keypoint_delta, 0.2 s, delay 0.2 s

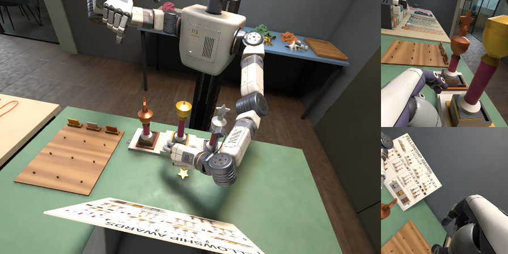R -206 246 639, -21 92 -34, 17 -31 -93, 22, tips 15 21 124, 15 73 126, 6 43 74, -10 40 66, -21 39 59. L 27 535 447, -7 64 76, 99 10 0, 72, tips 15 -3 125, 24 -90 126, 6 -90 125, -10 -40 66, -21 -39 60. Base. Camera 1417, 8 69 72, 99 -12 0

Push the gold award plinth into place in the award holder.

R500500500500501504501498496t500499500i500500500m500500500r500500500l500500500 L498505508508499499499497503t500500500i500500500m500500500r500500500l500500500
